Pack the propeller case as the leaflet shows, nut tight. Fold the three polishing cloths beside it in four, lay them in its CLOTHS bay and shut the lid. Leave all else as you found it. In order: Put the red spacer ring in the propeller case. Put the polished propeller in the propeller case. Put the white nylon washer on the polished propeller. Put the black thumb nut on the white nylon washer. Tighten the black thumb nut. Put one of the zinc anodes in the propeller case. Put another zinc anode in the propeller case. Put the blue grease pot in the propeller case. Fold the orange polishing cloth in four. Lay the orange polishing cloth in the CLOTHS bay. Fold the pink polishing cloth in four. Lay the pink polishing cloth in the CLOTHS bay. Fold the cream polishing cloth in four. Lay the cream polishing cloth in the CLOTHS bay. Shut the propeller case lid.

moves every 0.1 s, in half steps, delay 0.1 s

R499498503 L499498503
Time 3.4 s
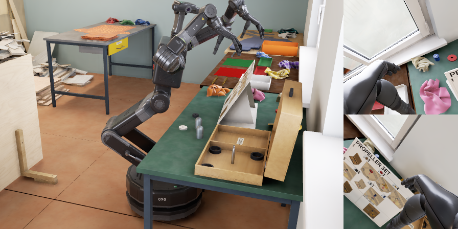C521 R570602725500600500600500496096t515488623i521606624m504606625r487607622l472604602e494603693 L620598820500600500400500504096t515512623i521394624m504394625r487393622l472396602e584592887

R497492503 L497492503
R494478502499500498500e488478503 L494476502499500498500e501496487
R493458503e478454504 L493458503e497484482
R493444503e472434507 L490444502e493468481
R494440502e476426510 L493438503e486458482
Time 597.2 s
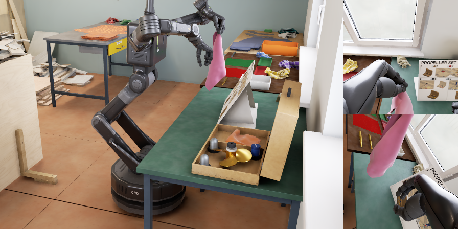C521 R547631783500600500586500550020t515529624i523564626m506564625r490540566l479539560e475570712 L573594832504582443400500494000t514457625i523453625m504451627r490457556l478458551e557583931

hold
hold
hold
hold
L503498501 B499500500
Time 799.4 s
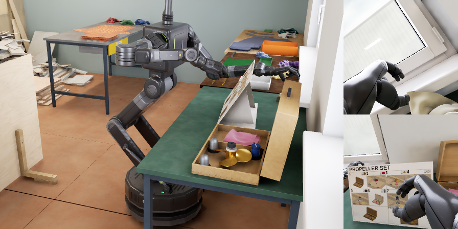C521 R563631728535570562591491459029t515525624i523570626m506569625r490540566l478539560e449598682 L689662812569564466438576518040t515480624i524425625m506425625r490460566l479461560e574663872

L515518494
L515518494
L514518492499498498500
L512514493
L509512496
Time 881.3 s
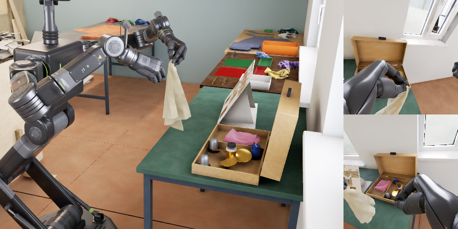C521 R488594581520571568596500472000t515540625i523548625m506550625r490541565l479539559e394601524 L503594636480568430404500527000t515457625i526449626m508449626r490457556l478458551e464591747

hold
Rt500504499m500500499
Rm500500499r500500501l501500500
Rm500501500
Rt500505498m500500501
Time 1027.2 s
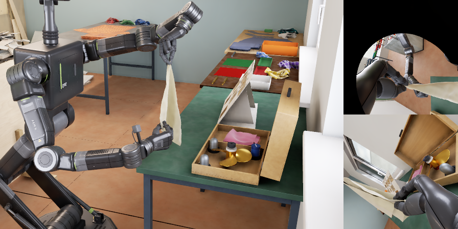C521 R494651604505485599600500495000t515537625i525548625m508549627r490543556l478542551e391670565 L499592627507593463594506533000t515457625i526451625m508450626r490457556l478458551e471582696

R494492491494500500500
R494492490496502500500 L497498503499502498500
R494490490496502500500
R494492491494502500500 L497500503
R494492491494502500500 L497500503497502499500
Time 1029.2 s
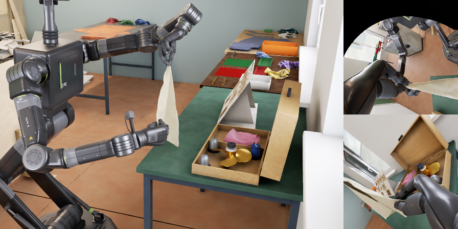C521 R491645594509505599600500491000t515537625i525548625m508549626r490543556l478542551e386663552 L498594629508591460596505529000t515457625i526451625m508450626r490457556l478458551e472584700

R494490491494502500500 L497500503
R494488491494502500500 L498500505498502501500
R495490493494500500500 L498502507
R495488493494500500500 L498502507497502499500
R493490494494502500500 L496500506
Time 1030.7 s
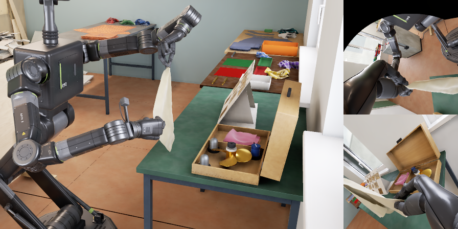C521 R487639587512522597599500488000t515537625i525548625m508549626r490543556l478542551e383655542 L497595631507590457597504524000t515457625i526451625m508450626r490457556l478458551e473587704

R493486494494502500500 L496500506499502498500
R496488495494502500500 L496502506
R494486496494502500500 L498500507497502499500
R495486498494502500500 L498502507
R494486496492500501500 L497500508498502501500
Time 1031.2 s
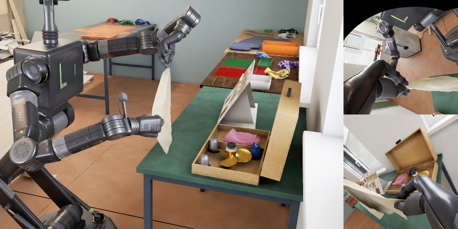C521 R486637586514526595599500486000t515537625i525548625m508549626r490543556l478542551e382652539 L497596632508589456597503523000t515457625i526451625m508450626r490457556l478458551e473588705

R496488495494500502500 L496502506
R494486496494502500500 L496500506499502498500
R495488498494502500500 L498502507499502498500
R495486498492502501500 L497502508497502499500
R495486498492500501500 L497502508
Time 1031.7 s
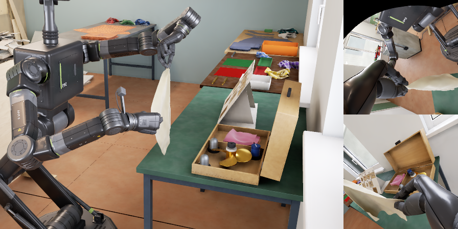C521 R485634584515532593599500484000t515537625i525548625m508549626r490543556l478542551e381649536 L497597633508589455598503522000t515457625i526451625m508450626r490457556l478458551e473589706

R495486498494502500500 L498502507497502499500
R495486498494502500500 L498500507
R494486496494502500500 L496502506499502498500
R495484498492500501500 L496500506
R495486498493502503500 L497502508500502500500
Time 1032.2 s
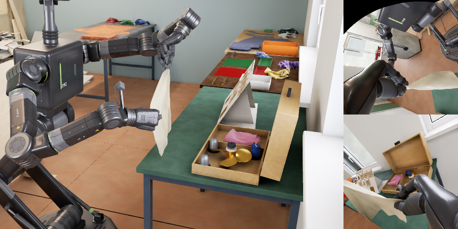C521 R484632582516538591599500483000t515537625i525548625m508549626r490543556l478542551e381646534 L497598634507588453598502520000t515457625i526451625m508450626r490457556l478458551e474590708

R496484500494502502500 L499502509498502501500
R495486498494502500500 L497502508497502499500
R496484500494500500500 L497500508497502499500
R494484500492502501500 L497500508
R494486500492502501500 L497502508498502501500
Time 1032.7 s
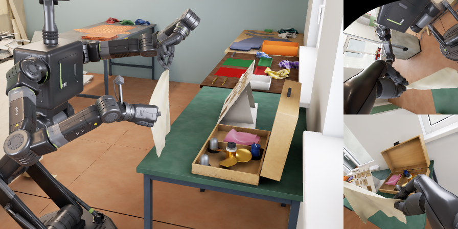C521 R484629581516543589598500482000t515537625i525548625m508548626r490543556l478542551e381643532 L496599635507588452598502519000t515457625i526451625m508450626r490457556l478458551e474592709

R495486498494502500500 L497502508499502498500
R496484500494500500500 L498502507499502498500
R496484500494500500500 L498502507499502498500
R496486501493502503500 L497502508498502501500
R496484500493502503500 L497502508497502499500
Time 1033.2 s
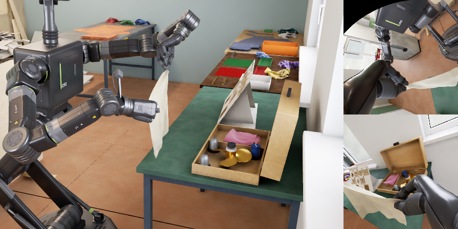C521 R483626581517549586598500481000t515537625i525548625m508548626r490543556l478542551e382639530 L496600636507587451599502517000t515457625i526451625m508450626r490457556l478458551e474593710

R494484500492502501500 L497502508497502499500
R494484500494502500500 L497502508
R496484501494502500500 L497502508498502501500
R496484501494500500500 L498502507
R497486503494500500500 L498502507499502498500
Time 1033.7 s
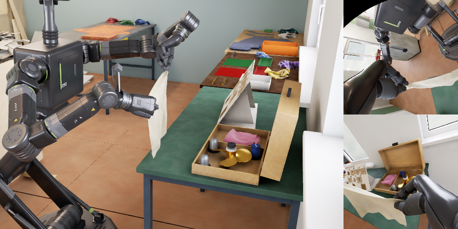C521 R482623580518554582598500479000t515537625i525548625m508548626r490543556l478542551e383636529 L496601637506586450599502516000t515457625i526451625m508450626r490457556l478458551e474594712

R495484504494502500500 L497502508499502498500
R494484502493502503500 L497502508
R494484502493502503500 L497502508498502501500
R496484501494502500500 L497502508497502499500
R497484503494502500500 L497502510
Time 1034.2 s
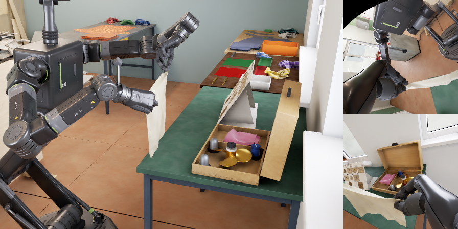C521 R481620580518559579598500478000t515537625i525548625m508548626r490543556l478542551e384633528 L496602638506586449599501514000t515457625i526451625m508450626r490457556l478458551e474595713

R497484503492502501500 L497502510499502498500e499498509
R495484504493500503500 Le498494507
R495484504494500502500 L497502508497502499500
R494484502494502500500 L497502508
R495484504494502500500 L497502508498502501500
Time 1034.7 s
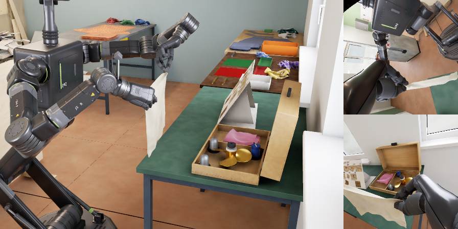C521 R481617580518563576597501477000t515537625i525548625m508548626r490543556l478542551e386630527 L495603639506585448599501513000t515457625i526451625m508450626r490457556l478458551e474595715

R497484503492502501500 L497500508
R498484505 L497502508499502498500
R496484506494500502500 L499502509499502498500
R496486506493500503500 L498502507497502499500
R496484506492502501500 L497502508
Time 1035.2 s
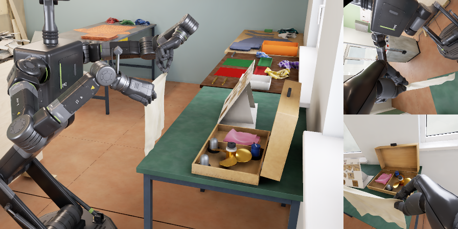C521 R480614581518567572597500476000t515537625i525548625m508548626r490543556l478542551e388628527 L495604641506585447599500511000t515457625i526451625m508450626r490457556l478458551e474597716

R498484505494502500500 L497504508498502501500
R496484506494502500500 L497502508
R496486506494502502500 L497502508499502498500
R496484506494502502500 L497502508499502498500
R496484506494500502500 L497502508
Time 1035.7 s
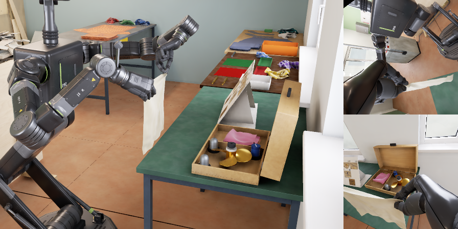C521 R480611581518571568597500474000t515537626i525547625m508548626r490543556l478542551e391625527 L495605642505584446600501510000t515457625i526451625m508450626r490457556l478458551e474598718

R498484505492500501500 L497502508498502501500
R498486505492502501500 L497502510
R496484506494502500500 L499502509497502499500
R496486506494502502500 L498502507
R497488503
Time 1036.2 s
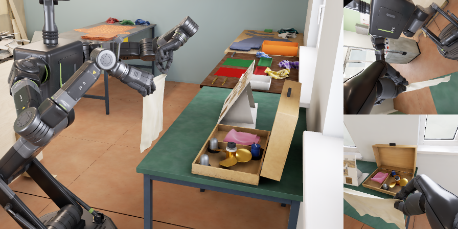C521 R479608582518575563596500473000t515537626i525547625m508548626r490543556l478542551e394622527 L494606643504583444600500508000t515457625i526451625m508450626r490457556l478458551e473599719

L497500503
hold
hold
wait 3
R496498501
R493498503 L495498504
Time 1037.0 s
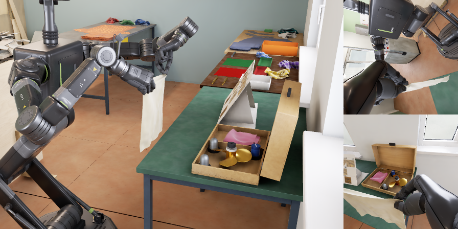C521 R479606583517577562596500472000t515537626i525547625m508548626r490543556l478542551e395620528 L494607643505583444600500508000t515457625i526451625m508450626r490457556l478458551e473600720

R489500504 L491500504
R487500505 L489500504502498499500
R487500505502498499500 L489500504
R487500505 L490498506502498499500
R487500505 L490500506
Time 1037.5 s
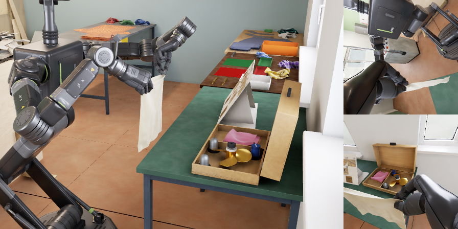C521 R477607584517576563596500473000t515537626i525547625m508548626r490543556l478542551e394621527 L493607644505583445600499509000t515457625i526451625m508450626r490457556l478458551e473600721

R487500505 L489500504500498500500
R485500506 L489500504501496502500
R485500506502500499500 L489500504
R487500505 L489500504
R486500503 L489500504502498499500
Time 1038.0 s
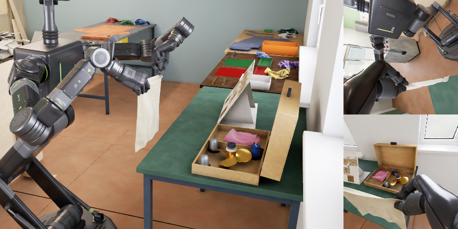C521 R474608585518575563596500473000t515537626i525547625m508548626r490543556l478542551e391621526 L490607644506584446599500511000t515457625i526451625m508450626r490457556l478458551e473601723

R486500503 L491500504
R487500505 L491500504
R487500505 L489500504500498500500
R487500505501500497500 L489500504500496500500
R485500506 L489502504
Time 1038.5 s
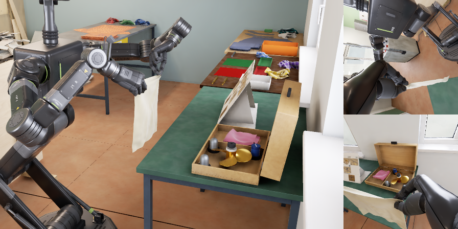C521 R471608585518575563596500473000t515537626i525547625m508548626r490543556l478542551e389622525 L488608645507584447599500513000t515457625i526451625m508450626r490457556l478458551e473602725

R485502506 L489502504
R486500503 L489500504500498500500
R487502505 L489500504
R487502505 L489502504503498501500
R487502505502500499500 L489504504
